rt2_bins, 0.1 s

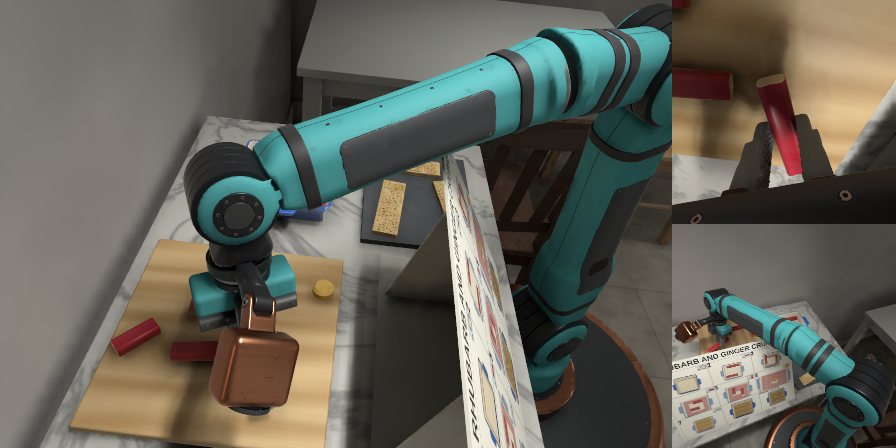R 578 360 59, -10 18 -98, -86 -50 0, 23. Base. Camera 466 681 606, 5 -72 -69, -99 -15 7

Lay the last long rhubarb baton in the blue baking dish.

0 128 118 138 129 126 116 216 128 128 128
